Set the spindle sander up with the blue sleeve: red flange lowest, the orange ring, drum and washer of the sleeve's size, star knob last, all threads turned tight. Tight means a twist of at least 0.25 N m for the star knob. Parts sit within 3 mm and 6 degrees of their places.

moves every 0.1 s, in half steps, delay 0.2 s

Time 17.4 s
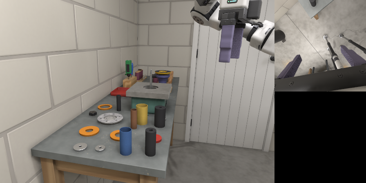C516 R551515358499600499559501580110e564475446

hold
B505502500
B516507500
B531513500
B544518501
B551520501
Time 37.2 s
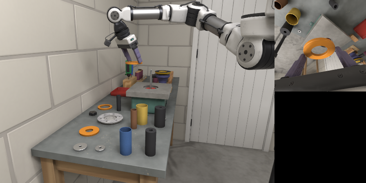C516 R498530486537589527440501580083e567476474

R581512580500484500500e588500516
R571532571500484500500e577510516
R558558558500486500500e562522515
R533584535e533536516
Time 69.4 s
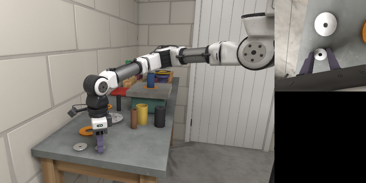C516 R464596396500600500473500596034e529520459

R530418562e550456546
R536428574
R541438583e573462551
R543446587e576468548
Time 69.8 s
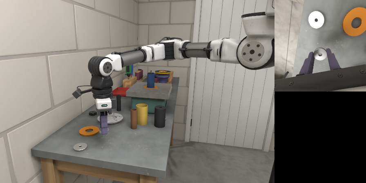C516 R469580406499600500473499596034e538511468

R544454591e578472543
R545458594e581476540
R548464596e584484536
R548462596e584478530
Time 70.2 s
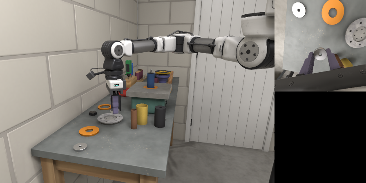C516 R478569426499600500473499596034e554505477

R547464594e582480524
R545464594e579484519
R546462596e577484516
R548464596e576486512
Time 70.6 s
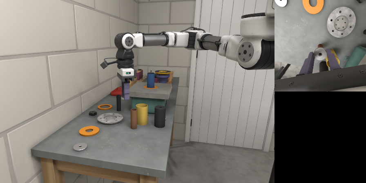C516 R487562443499600500473499596034e571501482

R546462596e570486508
R545462594e567486504
R546462596500500500500e562488502
R548464596e557490499
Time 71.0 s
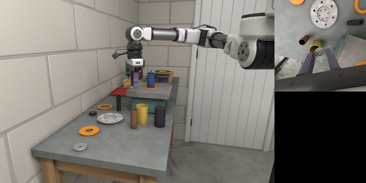C516 R496554463499600501473499596034e586499484

R548464596e550488498
R545464594500500500500e547490496
R544464591e537488496
R542466585e530490496
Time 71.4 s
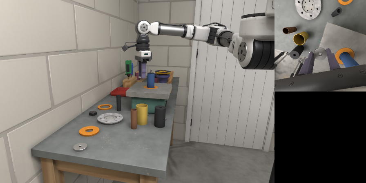C516 R505547483499600500473499596034e597497484

R537470576e524490496
R531478565e518492496
R523492549
R516502535
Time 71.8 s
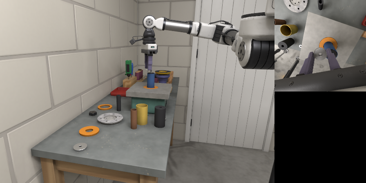C516 R513540499499600500473500596034e602495483

R508506518
hold
R501500502
R500500500
